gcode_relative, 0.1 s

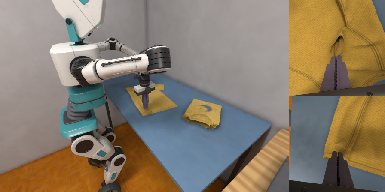R 362 -182 51, 1 0 -100, 100 7 1, 2. L 504 108 36, 0 0 -100, -86 50 0, 2. Base. Camera 16 -824 555, 41 77 -50, 87 -48 -4

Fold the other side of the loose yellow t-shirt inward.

T1 G91 G1 X6.2 Y0.0 Z2.7 A0.0 B0.0 C0.0 S6.0
T2 G91 G1 X5.1 Y0.5 Z6.3 A0.0 B0.1 C0.0 S6.1
